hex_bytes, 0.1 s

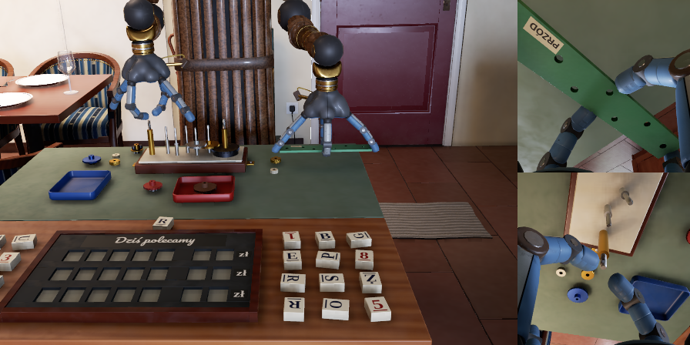R -317 432 1513, 1 100 0, -54 0 -84, 22, tips 0 -21 163, 145 0 158, 0 21 163, -145 0 158. L 172 533 1464, 0 100 0, 5 0 100, 35, tips 0 30 163, 139 0 164, 0 -25 163, -137 0 164. Base. Camera 1337, -1 37 93, 100 3 0

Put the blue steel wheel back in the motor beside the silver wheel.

6F888485F8087FD83FE34800800800800800800800800800800800800800800800800800800E55800800800800800800800800800800800800800800800
